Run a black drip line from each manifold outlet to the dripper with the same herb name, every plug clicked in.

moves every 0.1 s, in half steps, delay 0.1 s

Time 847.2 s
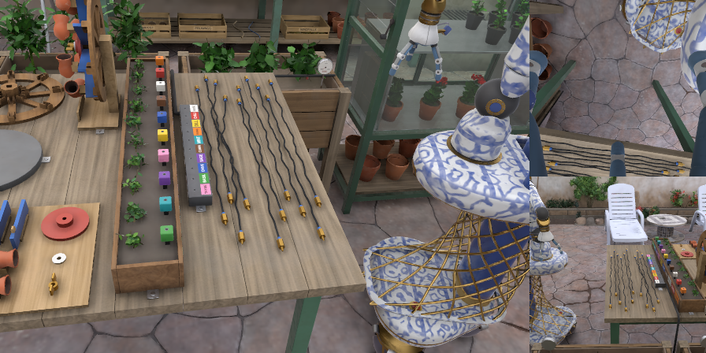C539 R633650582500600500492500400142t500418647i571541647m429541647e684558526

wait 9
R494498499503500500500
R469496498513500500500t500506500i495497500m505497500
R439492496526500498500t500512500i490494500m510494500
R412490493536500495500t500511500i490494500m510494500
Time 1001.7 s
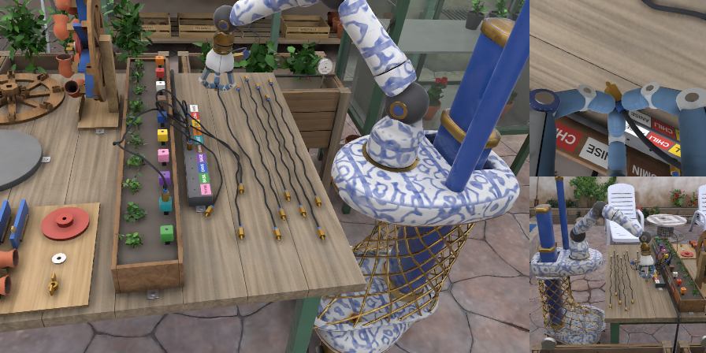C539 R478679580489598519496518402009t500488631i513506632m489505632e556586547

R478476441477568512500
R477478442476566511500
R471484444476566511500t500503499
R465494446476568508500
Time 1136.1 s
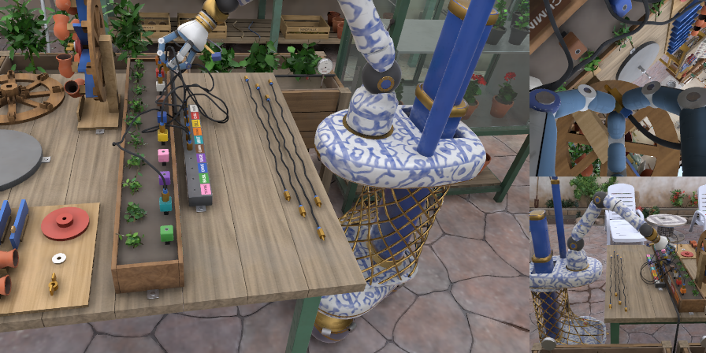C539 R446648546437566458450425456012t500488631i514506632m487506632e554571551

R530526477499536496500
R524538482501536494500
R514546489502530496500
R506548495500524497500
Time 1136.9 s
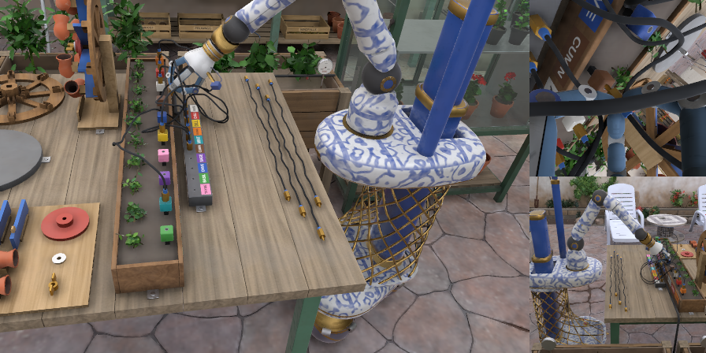C539 R448663543430569483434428478011t500490630i514506632m487505632e557570545

R466502515t500504499i488496493m511496493
R467502512t500503499
R480500507
hold
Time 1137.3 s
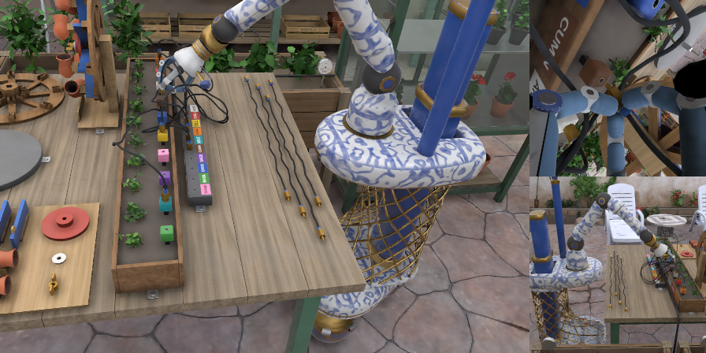C539 R441664545430569483434428479009t500491629i514505632m487505632e551574544

hold
hold
Rt500502500m512496492
hold
R498498501
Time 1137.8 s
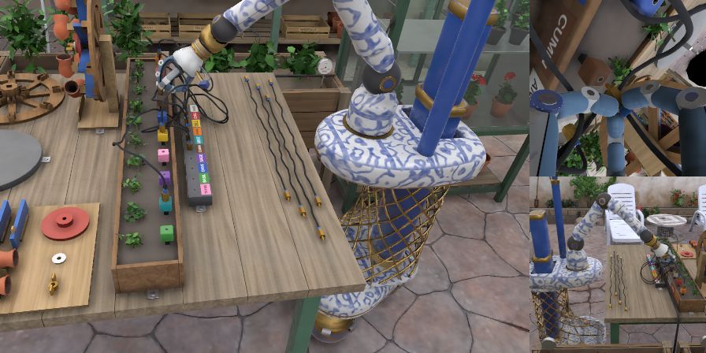C539 R441664545430569483434428478009t500492628i513505633m487505632e551574544

R498498504
hold
hold
hold
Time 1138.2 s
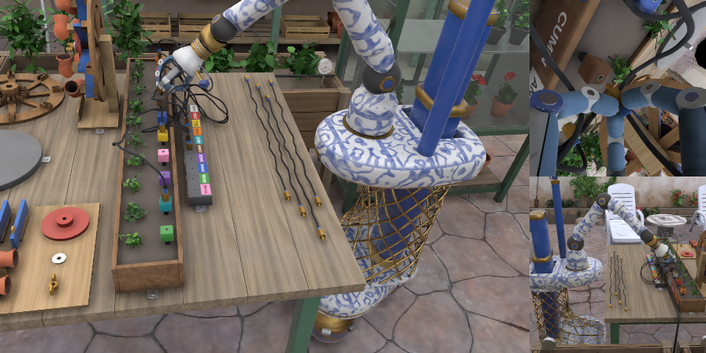C539 R441664546430569483434428478009t500492629i513505633m487505632e551574545

R500502500
R502504499502500499500
R503506498503500498500
R503508498
R502508499502500499500
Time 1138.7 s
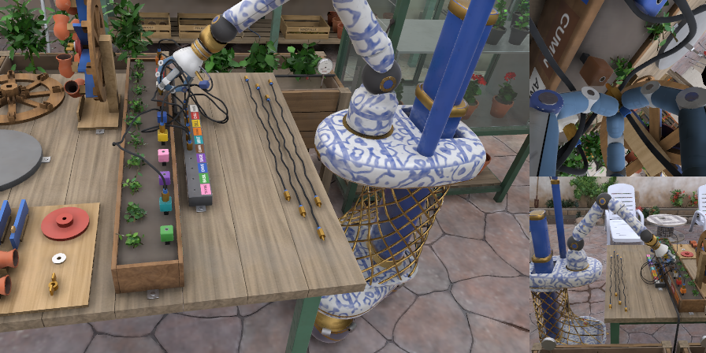C539 R441664546430570484434429478009t500492629i513505633m487505632e550574544

R500506500
R500506500
R500506500
R500504500
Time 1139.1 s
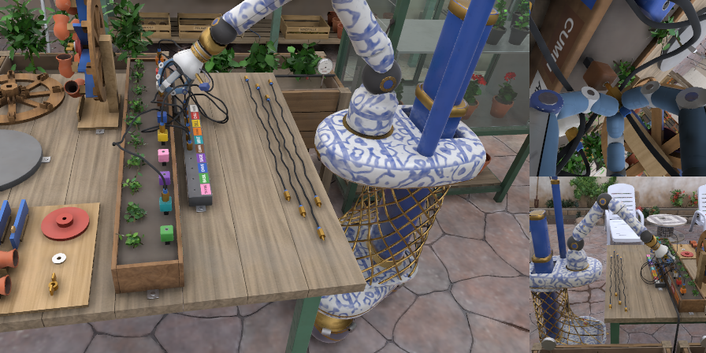C539 R441666546431570485433429477009t500492629i513505633m487505632e550575544

R500504500
R500508500
R500500500t500501500
Ri488496492
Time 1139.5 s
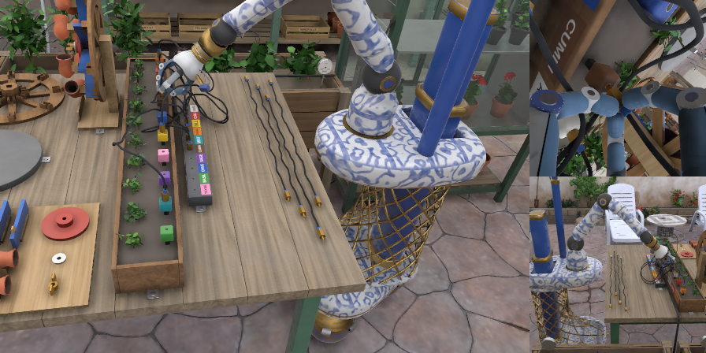C539 R441667546431570485433429477009t500492628i513506633m486505632e549575544

hold
hold
Rm513496491
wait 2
R500504500t500505497i482493486m518493486
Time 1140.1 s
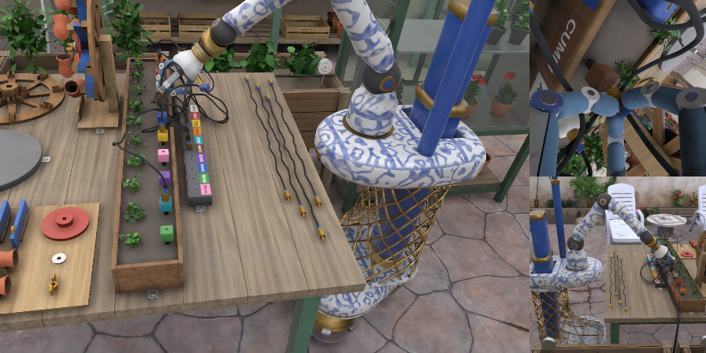C539 R441667546431570485433429477009t500492629i513505633m487505632e550575544

R500512500t500508495i479491482m521491482
R500518500
R500522500t500506497i478490481m522491481
R501524502t500504500
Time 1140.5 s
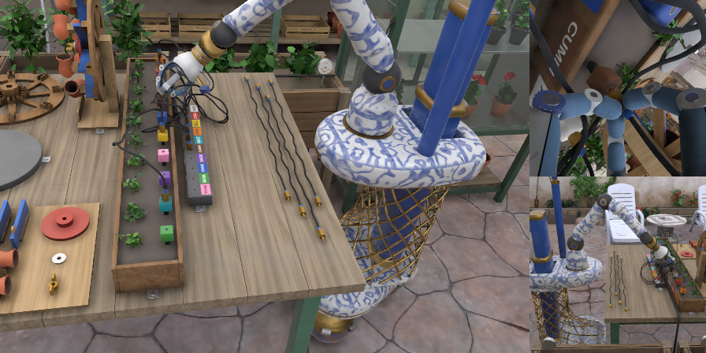C539 R441668546430570485434429477007t500496625i513507633m487506632e549575545

R501526502t500505500i478488482m522489482
R503528500i478488481
R503530500i478487481m523489481
R504524502t500501503i478486481m524489480
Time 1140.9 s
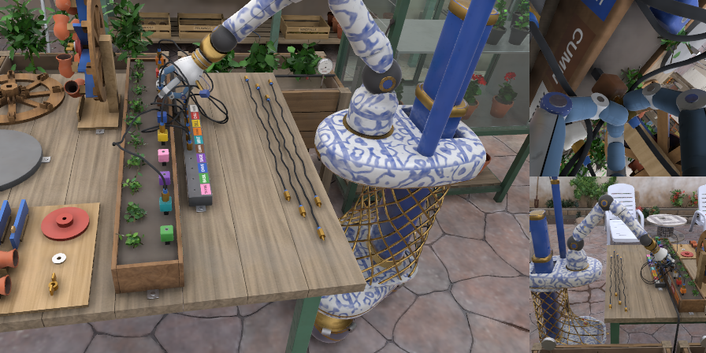C539 R441671546430570484434428477005t500502621i512508633m486505634e547576545

R504518502i478486481
Ri477486480m525488479
Rt500500504
Rt500500503i476486479
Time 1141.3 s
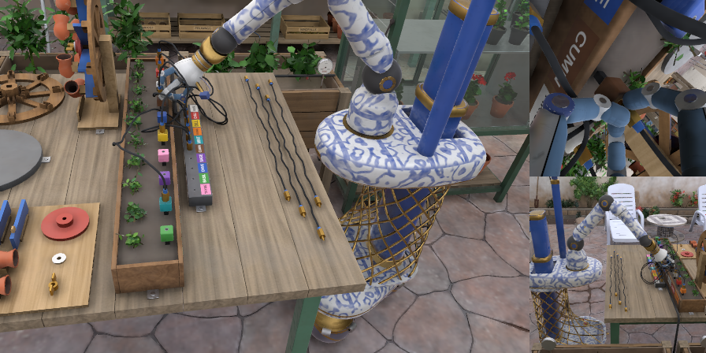C539 R441672546430569485434428477006t500503621i512507634m486506634e547577545

Ri476486478m525487478
Rt500500503
Rt500499504i478487481m524488481
R501510502t500497505i480489484m521490484
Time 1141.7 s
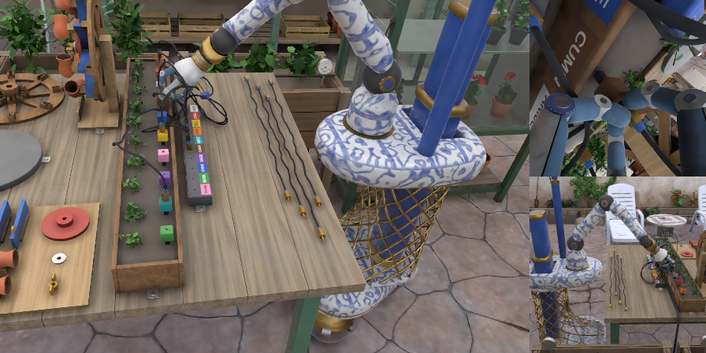C539 R441672546430569485434428477005t500504622i511506634m487506634e547577545

R500506500t500495506i484492489m519491487
R500504500t500495506i486493490m517492488
R500500500t500495506i487494491m516493489
Ri488495492m515494489
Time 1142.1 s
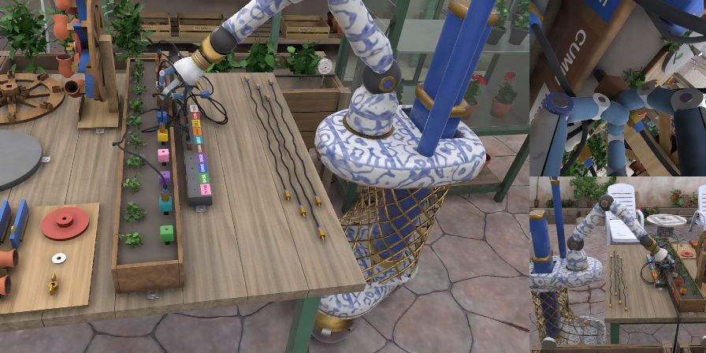C539 R441672546430570485434429477002t500502623i511503633m487505635e547577545

Rt500496506m514494490
Rt500496506i488497493m514495490
hold
Rt500495505i489497493m513495490
R499500498t500491506i494500495m508498493
R499498498t500484508i502504498m500503496
